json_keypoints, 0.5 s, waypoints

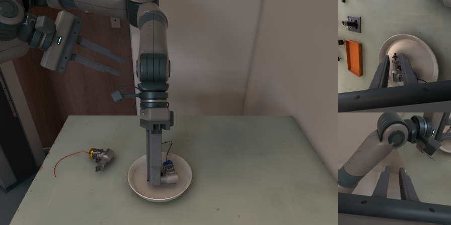R 618 71 228, 46 70 -55, 1 -62 -79, 22. L 804 -32 29, 31 -45 -84, -67 52 -53, 25. Camera 1088 -371 516, -48 68 -56, 82 58 0
{"right": {"points": [563.1, -13.7, 294.0, 617.5, 83.7, 245.1, 618.1, 57.4, 211.8]}, "left": {"points": [766.5, 21.4, 129.3, 788.9, -20.5, 16.9, 819.5, -43.9, 40.8]}}

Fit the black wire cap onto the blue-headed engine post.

{"right": {"points": [563.0, -13.7, 294.2, 617.5, 83.7, 245.2, 618.1, 57.4, 211.9]}, "left": {"points": [749.3, 45.4, 175.0, 771.8, 3.6, 62.5, 802.5, -19.8, 86.5]}}
